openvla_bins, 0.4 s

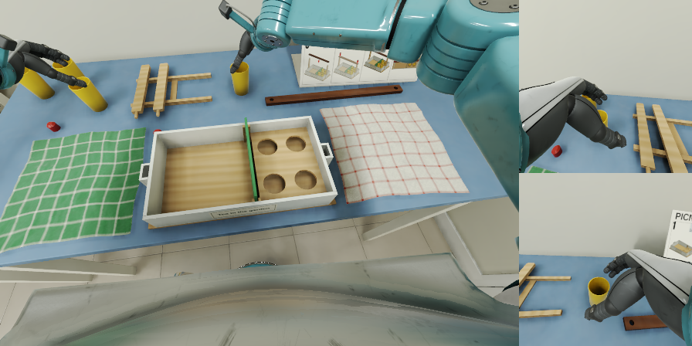R -54 -317 562, -53 26 81, 29 -84 46, 80, tips 15 -1 124, 21 94 125, 4 94 125. L -470 -255 507, 39 -8 92, 64 74 -21, 80, tips 15 1 125, 21 -94 126, 4 -94 125. Base. Camera 489, 0 -47 -88

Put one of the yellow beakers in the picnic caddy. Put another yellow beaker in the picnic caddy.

125 117 153 129 130 141 212 128 128 128 128 128 128 128 128 128 98 117 151 103 117 82 214 128 128 128 128 128 128 128 128 128 128 128 128
